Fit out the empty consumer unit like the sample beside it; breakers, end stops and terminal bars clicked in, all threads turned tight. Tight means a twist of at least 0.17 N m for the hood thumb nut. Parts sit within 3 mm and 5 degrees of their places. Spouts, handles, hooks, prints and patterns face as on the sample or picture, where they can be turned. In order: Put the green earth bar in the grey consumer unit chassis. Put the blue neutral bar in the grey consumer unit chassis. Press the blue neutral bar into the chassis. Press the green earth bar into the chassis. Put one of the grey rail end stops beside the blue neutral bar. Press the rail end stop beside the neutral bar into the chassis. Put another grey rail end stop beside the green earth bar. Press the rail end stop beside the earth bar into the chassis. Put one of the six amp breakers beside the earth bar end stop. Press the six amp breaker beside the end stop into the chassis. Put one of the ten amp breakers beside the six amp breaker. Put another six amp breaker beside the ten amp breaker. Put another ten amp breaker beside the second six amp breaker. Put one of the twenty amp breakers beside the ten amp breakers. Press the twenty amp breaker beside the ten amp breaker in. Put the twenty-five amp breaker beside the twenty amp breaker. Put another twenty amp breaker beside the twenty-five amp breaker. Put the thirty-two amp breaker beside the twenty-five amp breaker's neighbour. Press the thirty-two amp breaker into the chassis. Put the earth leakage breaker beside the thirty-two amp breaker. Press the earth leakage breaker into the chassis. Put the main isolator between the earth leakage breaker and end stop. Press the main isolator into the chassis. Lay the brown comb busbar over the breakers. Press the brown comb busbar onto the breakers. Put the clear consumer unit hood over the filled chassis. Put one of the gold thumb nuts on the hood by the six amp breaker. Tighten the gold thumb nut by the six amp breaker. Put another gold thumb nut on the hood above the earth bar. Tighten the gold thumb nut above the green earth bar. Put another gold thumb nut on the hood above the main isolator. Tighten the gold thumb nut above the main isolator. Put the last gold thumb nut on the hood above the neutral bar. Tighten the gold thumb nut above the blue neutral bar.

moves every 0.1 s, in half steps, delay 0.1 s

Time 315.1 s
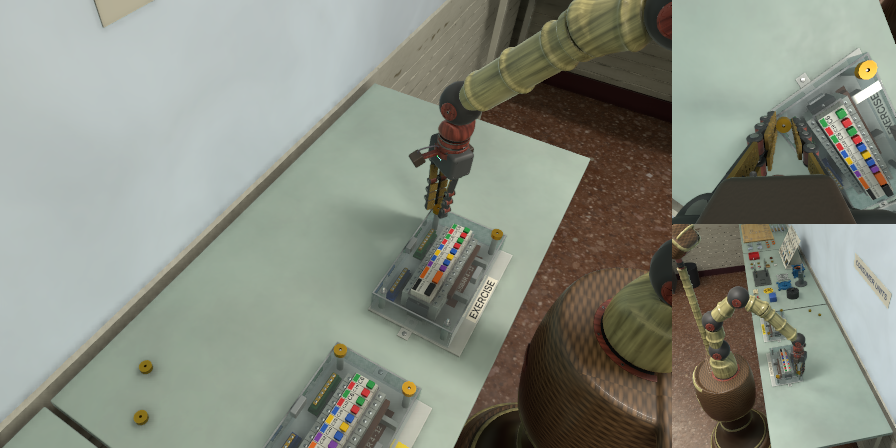C548 R561723469500600500537500407023e613581416

R500496500500510500500
hold
R502496499501502502500
hold
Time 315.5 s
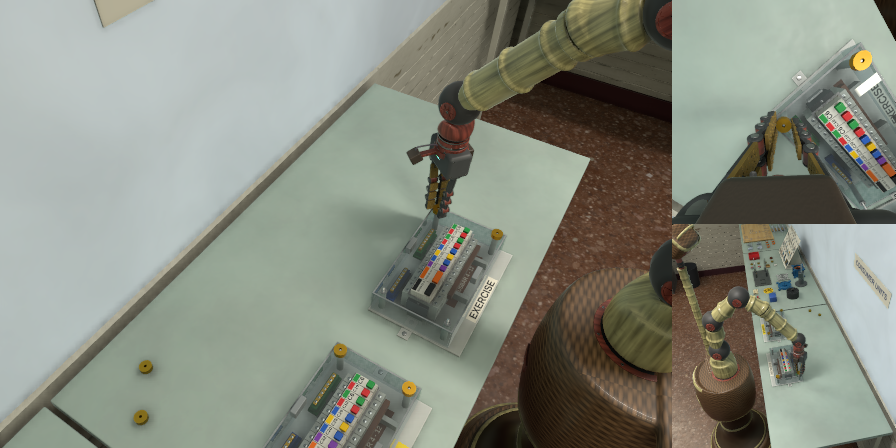C548 R561723469500600499531499405023e613581416

hold
R502496499502522499500
R502496499500540500500
R503496501501530502500
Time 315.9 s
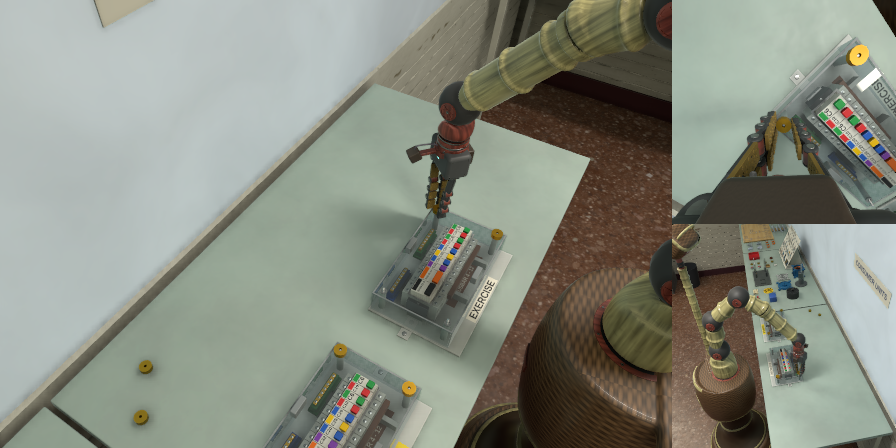C548 R561723469500600500521500402023e613581416

hold
hold
R500496500500522500500
R500496500500540500500
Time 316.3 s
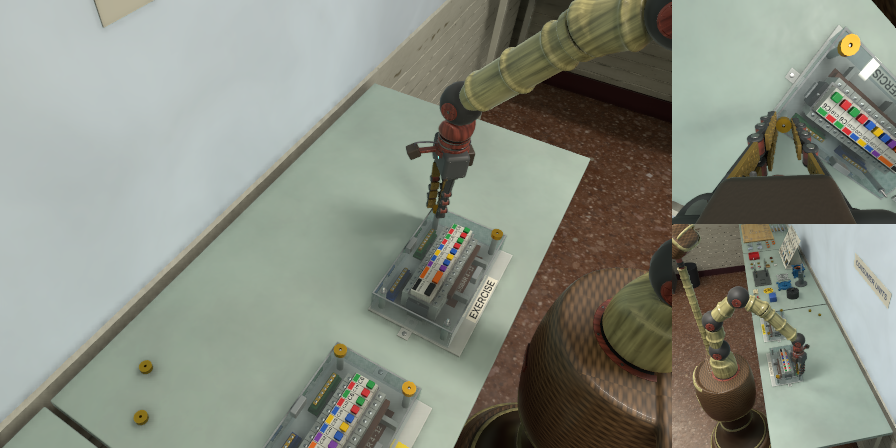C548 R561723469500600500511500401022e613580416

R503496501500530500500
hold
R503496501
hold
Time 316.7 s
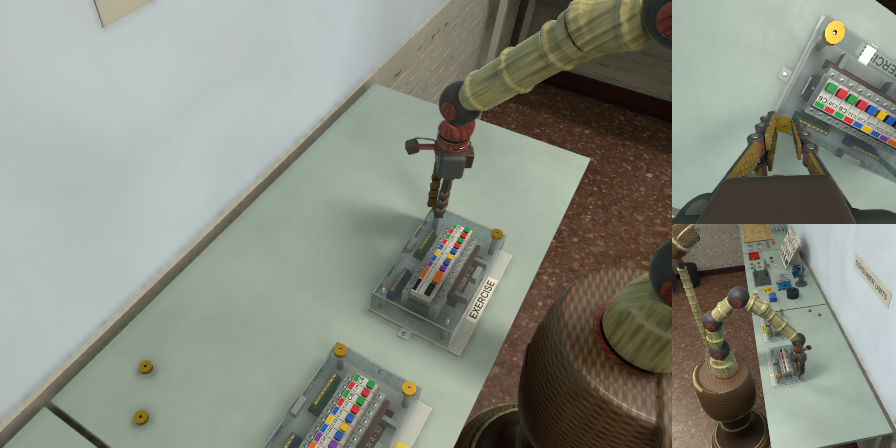C548 R561723469500600499495499400023e613581416

R503496501502502499515
hold
hold
hold
hold
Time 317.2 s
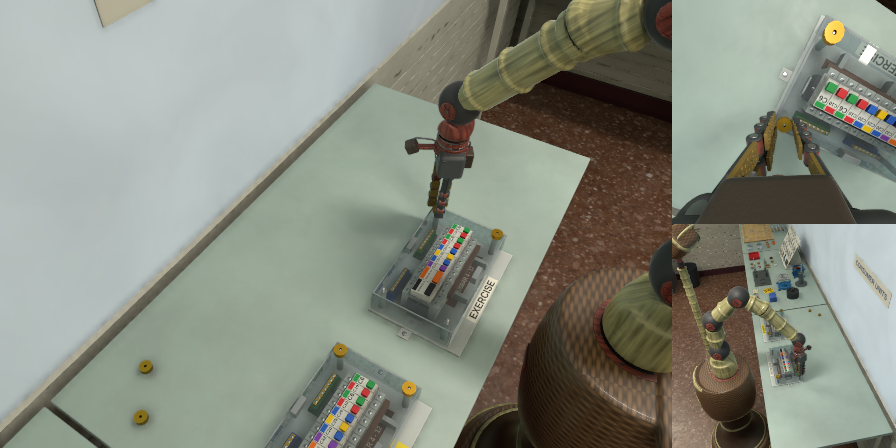C548 R561723469500600500494500400027e613580416

hold
hold
hold
R501486497
R501472497
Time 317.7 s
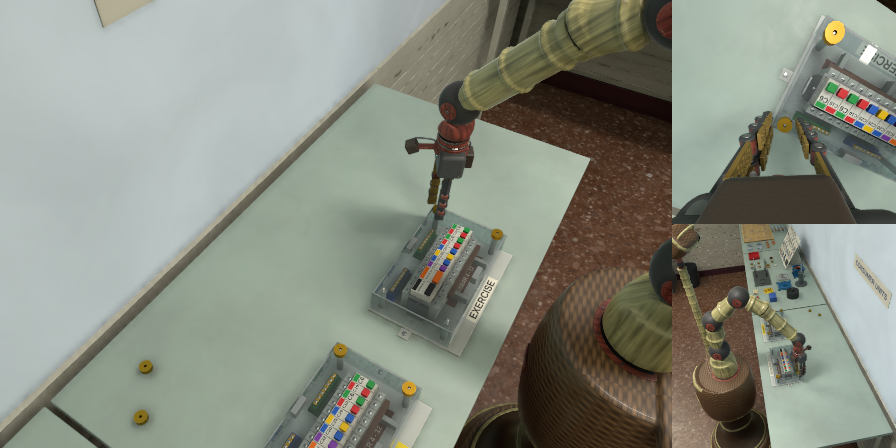C548 R561723469500600500494500400038e613580416

R502454499
R502446499
R502450499
R502468496
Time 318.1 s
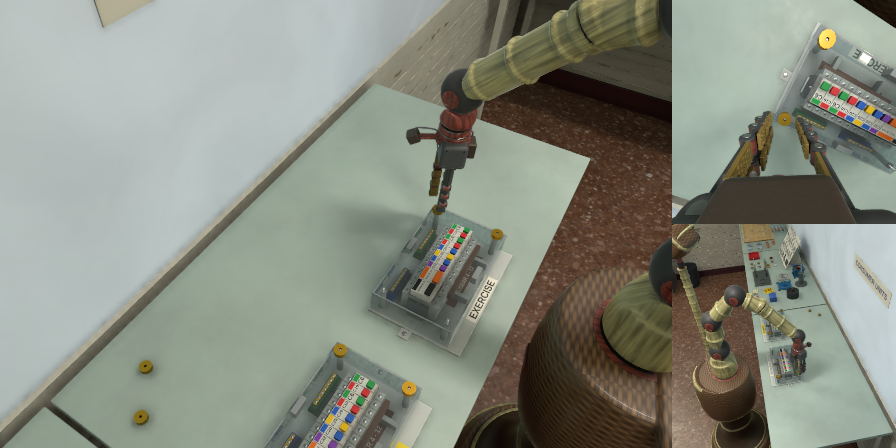C548 R561715469500600500494500400038e617578413

R502484499
R500492500
hold
hold
